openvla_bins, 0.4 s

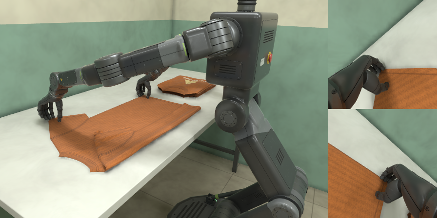R -116 -78 1444, -3 93 37, -83 -23 50, 39, tips 15 20 124, 21 74 125, 4 74 125, -12 75 122, -27 77 109. L -486 38 1121, -3 93 37, 83 23 -51, 39, tips 15 -20 124, 21 -74 125, 4 -74 125, -12 -75 122, -28 -77 109. Base. Camera 481, 3 -93 -37

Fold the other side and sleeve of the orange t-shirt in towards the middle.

129 128 127 128 128 128 35 130 148 123 128 118 126 128 122 127 128 122 128 128 123 128 129 128 127 128 128 128 35 130 108 123 128 138 126 128 133 127 128 133 128 128 132 128 128 128 128
